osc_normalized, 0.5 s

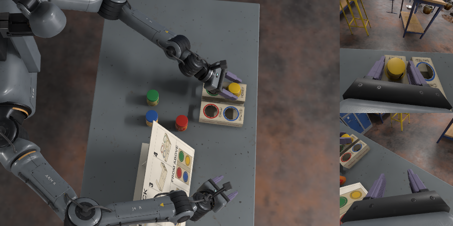R 710 -359 115, 56 44 -71, 62 -79 0, 60. L 779 22 56, 80 -24 -54, -28 -96 0, 60. Base. Camera 460 -774 1965, 4 35 -94, 100 -4 2

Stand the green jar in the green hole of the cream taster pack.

[0.000, 0.000, 0.000, 0.000, 0.000, 0.000, -0.28, -0.252, 0.001, 0.246, -0.003, 0.000, -0.030, -0.27, 0.000, 0.000, 0.000]
